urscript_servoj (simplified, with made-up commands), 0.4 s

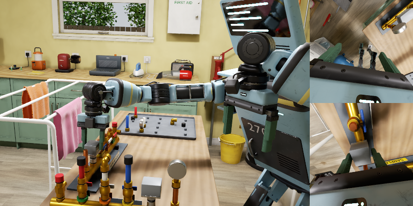R joints 112 29 -66 44 -105 94 142, 693 -329 130, 8 10 -99, -78 63 0, 56. L joints 133 39 -72 96 -75 116 -118, 487 210 324, 0 0 -100, 0 -100 0, 110. Torso joints 384. Base. Camera 984 629 556, -49 -84 -25, -87 50 4
right: servoj([1.9538, 0.4986, -1.1438, 0.7637, -1.8306, 1.6431, 2.4729])
right: rq_move(125)
left: servoj([2.3185, 0.6774, -1.2493, 1.6726, -1.3034, 2.0177, -2.0528])
left: rq_move(0)
set_torso([0.384])
set_base([0.000, 0.000, 0.0000])

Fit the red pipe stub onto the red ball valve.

right: servoj([1.9977, 0.4982, -1.1416, 0.7553, -1.8237, 1.6879, 2.4525])
set_base([0.000, 0.000, -0.0001])
